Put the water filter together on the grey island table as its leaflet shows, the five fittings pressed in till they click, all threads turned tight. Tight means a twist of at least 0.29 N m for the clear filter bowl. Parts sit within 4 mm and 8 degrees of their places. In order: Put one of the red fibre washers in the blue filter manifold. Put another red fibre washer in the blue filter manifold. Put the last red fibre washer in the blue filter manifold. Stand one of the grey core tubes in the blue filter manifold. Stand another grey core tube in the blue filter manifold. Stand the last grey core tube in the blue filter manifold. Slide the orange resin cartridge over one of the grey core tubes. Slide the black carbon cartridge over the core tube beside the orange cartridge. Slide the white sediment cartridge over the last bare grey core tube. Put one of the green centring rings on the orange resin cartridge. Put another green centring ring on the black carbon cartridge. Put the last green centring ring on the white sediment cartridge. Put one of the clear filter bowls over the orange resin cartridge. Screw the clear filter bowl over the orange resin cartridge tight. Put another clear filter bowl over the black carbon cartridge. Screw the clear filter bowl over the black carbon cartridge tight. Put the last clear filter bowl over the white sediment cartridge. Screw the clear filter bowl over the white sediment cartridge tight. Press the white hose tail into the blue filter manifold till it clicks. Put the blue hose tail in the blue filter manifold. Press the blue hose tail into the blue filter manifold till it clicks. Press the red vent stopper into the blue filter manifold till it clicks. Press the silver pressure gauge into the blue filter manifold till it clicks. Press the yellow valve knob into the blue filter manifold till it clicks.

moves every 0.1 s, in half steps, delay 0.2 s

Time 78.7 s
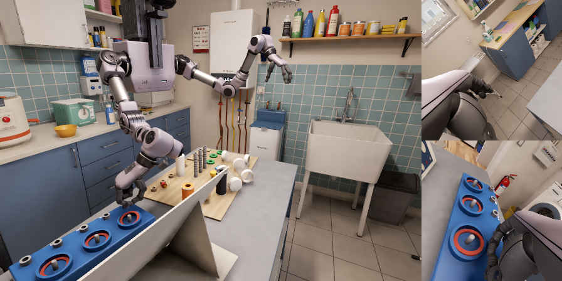C519 R437607399500600500412500452000t515540608i521550609m505543569r489541561l473539555e415560480 L588518551500600500427500569096t515512623i526395624m505394625r484394622l460398603e529535589

R502510501
R500510500
R500510500
hold
R501502498
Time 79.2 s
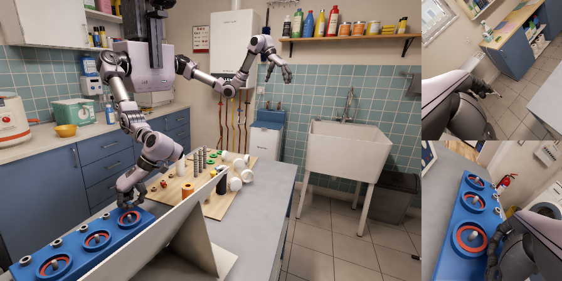C519 R437610399500600500412500452000t515540608i521550609m505543569r489541561l473539555e415560480 L588518551500600500427500569096t515512623i526395624m505394625r484394622l460398603e529535589

R500500496
R500500496
R501500494
R499500493
R499500493
